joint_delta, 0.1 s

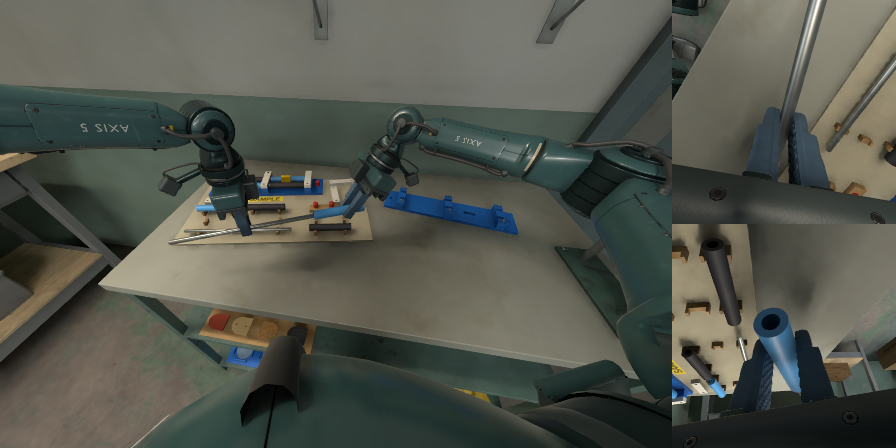R joints 87 45 -85 91 -67 72 128, 497 -122 939, -4 53 -85, -100 -7 0, 20. L joints 114 25 -117 93 -68 74 -26, 479 103 941, -1 0 -100, 100 8 -1, 9. Torso joints 340. Base. Head -12 44. Camera 110 -16 1272, 71 -14 -69, -20 -98 0

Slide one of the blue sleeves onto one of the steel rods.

R500496499504498497507480 L501500500500500500500491 B500500500
